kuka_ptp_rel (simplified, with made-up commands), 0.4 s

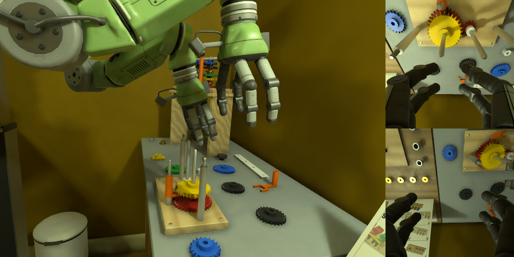R joints 0 -36 86 75 66 -155 -24, 448 -199 289, 17 0 -99, 0 100 0, 100, tips 18 -58 146, 18 58 146, -18 58 146, -18 -58 146. L joints -40 -28 64 79 30 -122 -13, 428 -24 201, 34 -1 -94, 3 100 0, 35, tips 19 25 147, 18 -26 147, -18 -24 146, -18 24 146. Torso joints 820. Base. Camera 250 -573 335, 25 95 -20, 97 -25 5

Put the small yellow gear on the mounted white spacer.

R: PTP_REL {A1 0.00, A2 -0.25, A3 0.32, A4 0.02, A5 0.14, A6 -0.16, A7 0.14}
R: GRIP(100.1)
L: PTP_REL {A1 7.79, A2 3.74, A3 3.78, A4 -8.01, A5 -0.48, A6 -8.59, A7 26.68}
L: GRIP(34.9)
L: SET_middle({middle_x 0.0, middle_y -1.9, middle_z 0.6})
L: SET_ring({ring_x 0.0, ring_y 1.3, ring_z 0.5})
SET_torso({t1 -0.8})
